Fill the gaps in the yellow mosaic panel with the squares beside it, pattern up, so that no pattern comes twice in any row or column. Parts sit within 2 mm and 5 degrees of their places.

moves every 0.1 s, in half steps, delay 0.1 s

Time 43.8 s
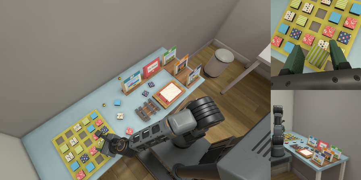C560 R466704281433571519528500596053e564621293

R470572438499482502500
R480568459499490502500
R489552480500496500500
R496534492498498499500
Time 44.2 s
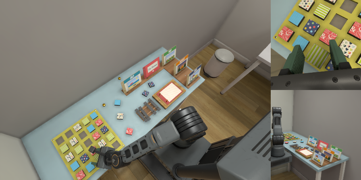C560 R459718266430571509513500599053e552627286

hold
R500506500
hold
hold
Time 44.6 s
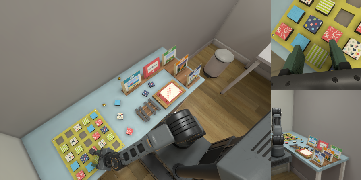C560 R458724265430571508512501599053e549629284

R499506502
R499512502
R500516500
R500514500
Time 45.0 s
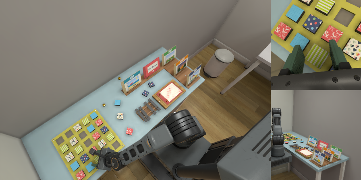C560 R458725265430571508512501599053e548629284

R500508500
hold
hold
R502506501502502501500
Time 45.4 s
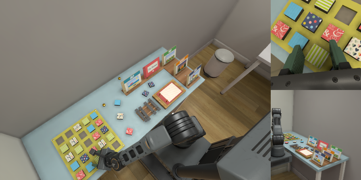C560 R458727265430571508512501599053e547630284

R501510503
R502512501500502500500
R500510500
R500510500
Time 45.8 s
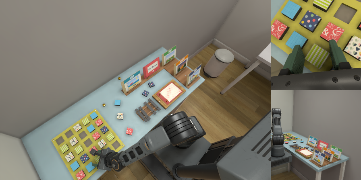C560 R458729265430571509513500599053e546631283

R500508500
hold
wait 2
R500500500500500500510
R500500500500500500506
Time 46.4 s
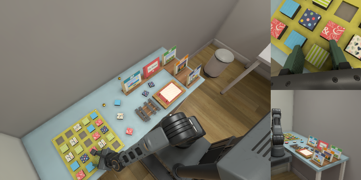C560 R458730265430571509513500599053e545631283

hold
hold
hold
hold
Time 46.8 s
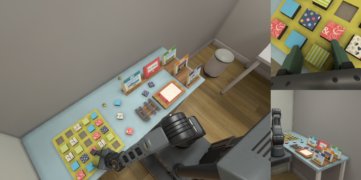C560 R458730265430571509513500599060e545631283

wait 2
R500488500499500502500
R501474503499500504496
R508454510498498506500
R514440522498496506500
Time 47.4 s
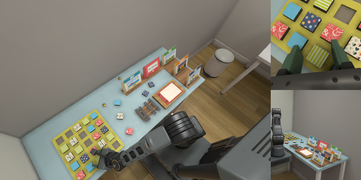C560 R458727265429570509513501599059e546630283

R526436543501490503500
R538444565501486498500
R548458582505482493500
R554474591507482490500
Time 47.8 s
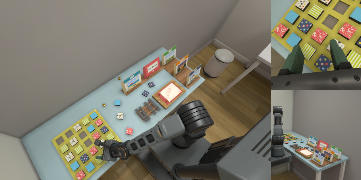C560 R465715275428569503505501600055e558623291

R558490596508482488500
R559500597507484490500
R559504597505486489500
R558504599505488489500
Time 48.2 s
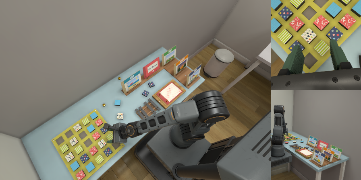C560 R477712295433574497492497600055e572619299

R558504599504490491500
R558506599503490492500
R558506599502492494500
R557504600502496494500
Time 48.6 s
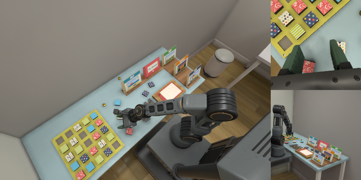C560 R488712312437577494485496599055e581618301

R558502599501498496500
R558502599501498496500
R558502599499496497500
R558502599
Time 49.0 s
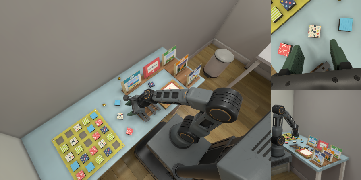C560 R501713334440579491481496598055e584618301

R558502599499496502500
R558502599499496502500
R557502600498494503500
R558504599497494505500
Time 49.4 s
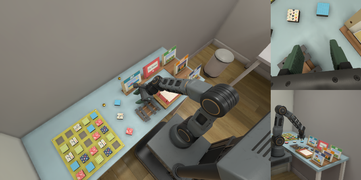C560 R512712352439578489478497598055e581618306

R558508596497490508500
R558514596497488508500
R558522596496486509500
R555528592495486511500
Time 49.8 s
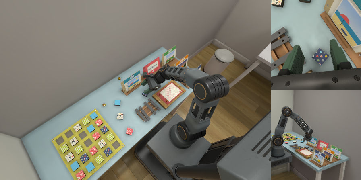C560 R524714371436575482472498596055e578620320

R551536584495486511500
R546540574495486511500
R534538553496488509500
R520530531497492505500
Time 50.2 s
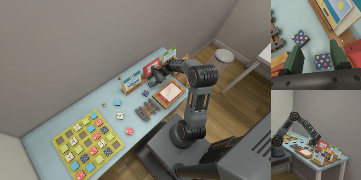C560 R536721390432567471461499592055e579629341

R508520513
R501512506
R499506502
hold
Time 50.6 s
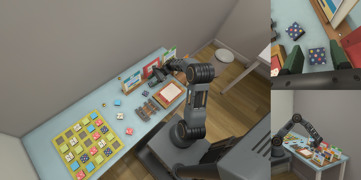C560 R538725393431566469459500591055e579634347

R500500500499500502500
hold
hold
R504510498500502500500
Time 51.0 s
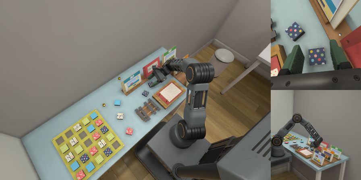C560 R538725393431565469459500591055e579634348

R505520496501504498500
R504526498
R501522498500502500477
R500516500
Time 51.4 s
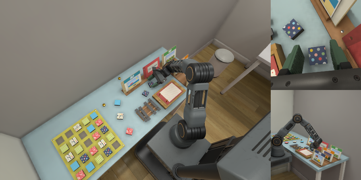C560 R538728393431566470460500592055e580635349

hold
R500502500
hold
hold
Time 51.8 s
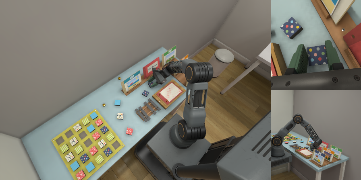C560 R538731393431566470461500592038e579636350

hold
R500490500
R498476499
R495456494
R487444486500498500500
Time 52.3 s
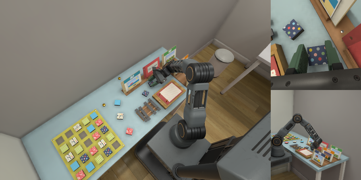C560 R538727392431566471461500592038e580634349

R467444470500496500500
R447456454500494500500
R430472437500494500500
R419486427499492502500
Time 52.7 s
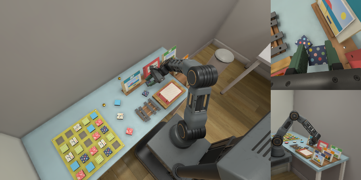C560 R530717385432566469458500591038e578629340

R413496422499492502500
R411498421499492502500
R412498420500494500500
R412500420500494500500
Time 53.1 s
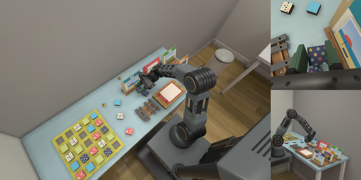C560 R512716369433566465453500588038e572625332

R412500420500492500500
R411500421499492502500
R413500422499492502500
R413500422499492502500
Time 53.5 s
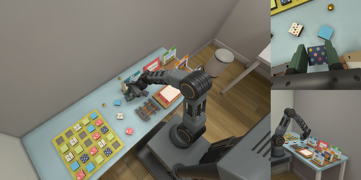C560 R494716352436566461448500586038e566624325

R412500420500492500500
R412500420500492500500
R411500421499494502500
R411498421499494502500
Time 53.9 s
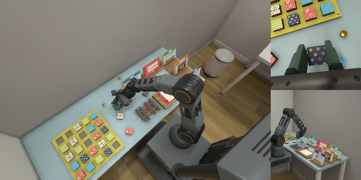C560 R476716336438566457443500582038e558625321

R411498421501492503500
R411500421502492501500
R411500421500492500500
R411500421499492502500
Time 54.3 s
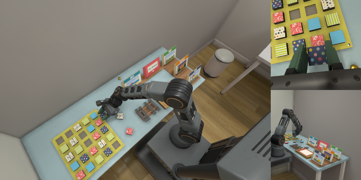C560 R458716320441566454439500579038e549629317

R413500422499494502500
R413502422499494502500
R418508426500494500500
R428518435500494500500
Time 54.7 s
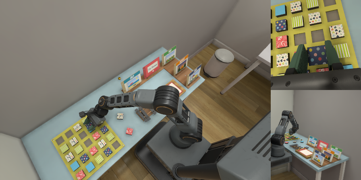C560 R440716303443566451435500576038e538635312

R447528454499496502500
R466534472
R484532489
R494526498
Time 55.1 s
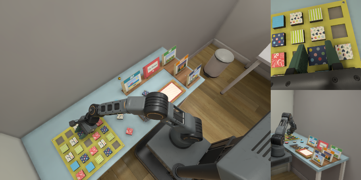C560 R430722294444565449433500574038e529642309

R499520502
R499512502
R500506500
hold
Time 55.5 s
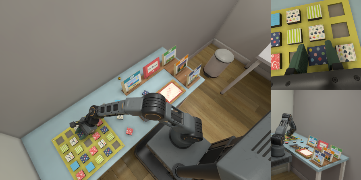C560 R430726294444565449433500574038e527645309

hold
hold
R499506504
R497514508503502499500
R498516506
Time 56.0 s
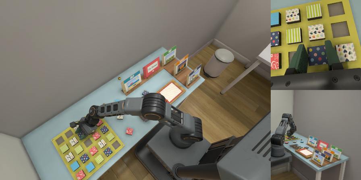C560 R430727295444565449433500574038e527645309

R499512502500500500500
R500510500
R499508502
R500504500
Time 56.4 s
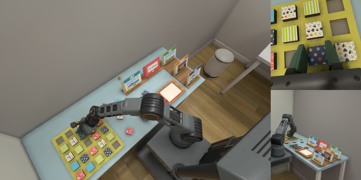C560 R429729295444566450434500575038e525646310

hold
hold
R500500500500500500510
hold
hold
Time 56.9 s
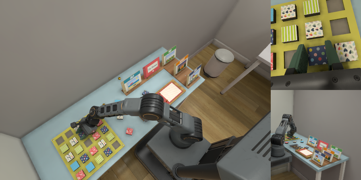C560 R429730295444566450434500575038e525647310

hold
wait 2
R502490501
R503478502500502500508
R508462510500504500500
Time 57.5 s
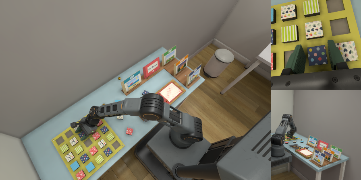C560 R429729295444566450434500575048e525646310

R517454521499508502500
R535460544499516502500
R552472565499524502500
R563484580498528503500
